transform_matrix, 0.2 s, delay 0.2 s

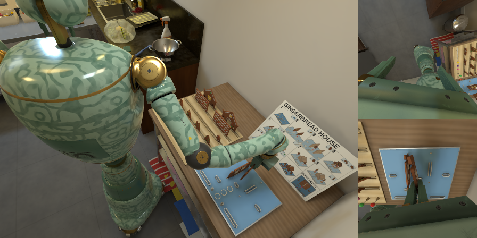R -96 -689 174, 0 1 -100, -74 -67 -1, 6. L 346 223 520, 0 0 -100, 0 -100 0, 110. Base. Camera -477 -337 942, 64 0 -77, 4 -100 3
right matrix: 0.671 -0.742 0.003 -0.096 -0.742 -0.670 0.010 -0.689 -0.005 -0.009 -1.000 0.174; gripper: 0.006
left matrix: 1.000 0.001 0.000 0.346 0.001 -1.000 -0.002 0.223 0.000 0.002 -1.000 0.520; gripper: 0.110
base: 0.000 0.000 0.000

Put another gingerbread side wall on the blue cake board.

right matrix: 0.511 -0.860 0.000 -0.146 -0.860 -0.511 0.003 -0.715 -0.002 -0.002 -1.000 0.131; gripper: 0.007
left matrix: 1.000 0.001 0.000 0.347 0.001 -1.000 -0.001 0.223 0.000 0.001 -1.000 0.520
